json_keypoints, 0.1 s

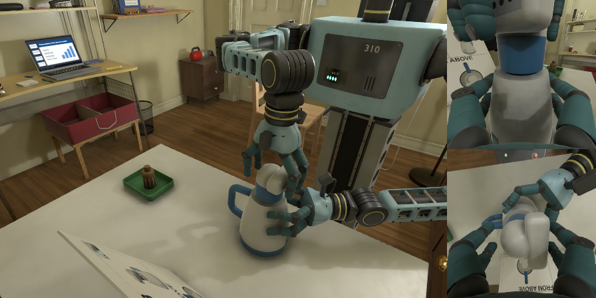R 498 28 185, -1 -1 -100, -4 100 -1, 84, tips 19 -50 131, 19 50 131, -19 51 131, -19 -51 131. L 495 27 101, 71 -71 0, -71 -71 -1, 69, tips 19 42 131, 19 -43 131, -19 -56 131, -19 56 131. Base. Camera 882 264 522, -61 -60 -52, -71 71 1
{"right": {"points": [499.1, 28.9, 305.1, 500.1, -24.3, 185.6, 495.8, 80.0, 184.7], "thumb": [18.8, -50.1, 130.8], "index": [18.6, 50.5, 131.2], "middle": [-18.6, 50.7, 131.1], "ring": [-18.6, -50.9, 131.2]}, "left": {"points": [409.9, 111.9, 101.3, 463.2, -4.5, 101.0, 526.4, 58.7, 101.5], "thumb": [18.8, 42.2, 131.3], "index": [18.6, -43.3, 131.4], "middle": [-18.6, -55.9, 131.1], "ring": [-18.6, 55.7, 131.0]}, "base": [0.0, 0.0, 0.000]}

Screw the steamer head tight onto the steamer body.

{"right": {"points": [498.8, 29.5, 310.6, 499.8, -23.6, 191.0, 495.5, 80.6, 190.1], "thumb": [18.8, -50.9, 131.4], "index": [18.6, 49.8, 131.3], "middle": [-18.6, 50.0, 131.2], "ring": [-18.6, -50.3, 131.2]}, "left": {"points": [409.8, 112.1, 101.3, 468.3, 0.9, 101.0, 520.9, 53.5, 101.3], "thumb": [19.4, 15.3, 127.3], "index": [17.6, -2.4, 121.5], "middle": [-19.6, -17.0, 129.1], "ring": [-19.6, 19.8, 130.0]}, "base": [0.0, 0.1, 0.000]}
